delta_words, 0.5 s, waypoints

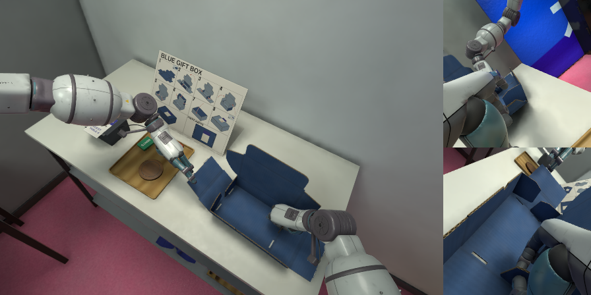R 267 857 310, 18 97 14, -81 7 58, 0, tips 24 44 132, 28 63 134, 8 56 74. L -106 796 485, 25 96 -16, -70 29 65, 76, tips 9 -28 152, 30 -160 130, 6 -90 155. Camera 883, 5 80 60, 100 -7 0

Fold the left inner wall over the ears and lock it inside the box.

R right 1 down 23 near 2 tipnear 1 tipleft 1t501513495i502490494m500500505 L right 55 up 11 near 29 tipnear 2 cw 10 tipright 7 open 2t500500500i500500500m500494501
